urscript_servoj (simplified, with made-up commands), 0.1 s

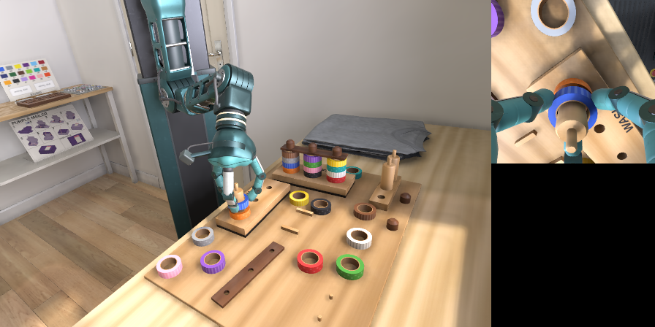R joints -22 -12 122 -31 -83 -133, 347 48 73, 1 -1 -100, -88 48 -1, 41, tips 0 -29 152, 25 14 152, -25 14 152. Torso joints 724. Base. Camera 893 -65 436, -87 22 -45, 29 95 -10
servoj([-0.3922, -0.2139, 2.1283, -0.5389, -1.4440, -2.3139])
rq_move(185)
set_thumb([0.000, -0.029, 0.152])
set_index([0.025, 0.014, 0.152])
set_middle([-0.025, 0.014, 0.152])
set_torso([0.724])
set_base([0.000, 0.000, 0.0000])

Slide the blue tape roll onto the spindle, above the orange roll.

servoj([-0.3925, -0.2203, 2.0971, -0.5424, -1.4084, -2.2923])
rq_move(211)
set_thumb([0.000, -0.025, 0.151])
set_index([0.020, 0.011, 0.150])
set_middle([-0.020, 0.011, 0.150])
set_base([0.000, 0.000, 0.0001])
